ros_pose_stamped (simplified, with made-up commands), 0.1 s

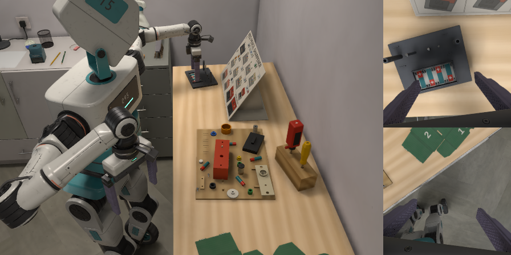R 330 -310 301, 0 0 -100, -36 -93 0, 128. L 144 724 62, 0 -1 -100, 47 -88 1, 116. Base. Camera 722 -875 1094, -27 72 -64, 94 34 -3
right_pose: {position: {x: 0.3302, y: -0.3098, z: 0.3011}, orientation: {x: -0.983, y: 0.184, z: -0.001, w: 0.000}}
right_gripper: {position: 0.1280}
left_pose: {position: {x: 0.1441, y: 0.7239, z: 0.0615}, orientation: {x: 0.970, y: 0.245, z: 0.000, w: 0.006}}
left_gripper: {position: 0.1160}
base: {forward: 0.0000, left: 0.0000, turn_left: 0.000}

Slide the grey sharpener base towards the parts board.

right_pose: {position: {x: 0.3301, y: -0.3100, z: 0.3011}, orientation: {x: -0.983, y: 0.184, z: -0.001, w: 0.000}}
left_pose: {position: {x: 0.1348, y: 0.7446, z: 0.0535}, orientation: {x: 0.958, y: 0.287, z: 0.001, w: -0.001}}
base: {forward: -0.0001, left: 0.0000, turn_left: 0.000}
